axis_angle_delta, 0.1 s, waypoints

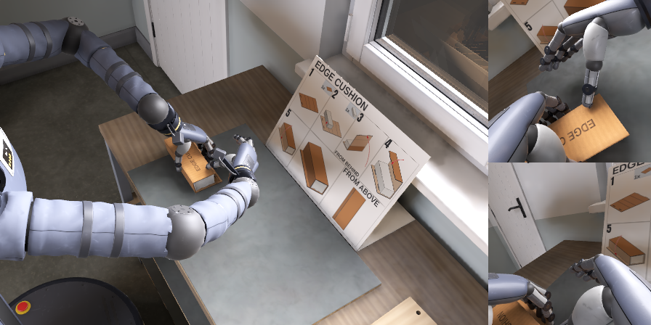R 600 73 79, -27 78 -56, 88 44 17, 96, tips 18 -9 124, 21 103 125, 4 103 125, -12 104 122, -28 103 103. L 521 102 44, -13 -10 -99, -98 -11 14, 72, tips 15 -4 124, 21 -91 126, 4 -91 125, -13 -91 122, -27 -88 109. Camera 272 -813 1091, 27 61 -74, 92 -40 0

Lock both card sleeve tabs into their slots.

right position: 0.0 0.0 -0.4; rotation: 0.00 -0.40 0.92 1.0; thumb: -0.6 0.1 0.0; index: 0.0 0.0 0.0; middle: 0.0 0.0 0.0; ring: 0.0 0.0 0.0; little: 0.0 -0.1 0.0
left position: 0.1 0.1 -0.2; rotation: 0.36 -0.85 0.38 0.4; gripper: 5.3; thumb: 0.1 -2.8 -0.3; index: 0.0 1.4 0.0; middle: 0.1 0.9 -0.1; ring: 0.0 0.3 0.0; little: 0.0 0.0 0.0
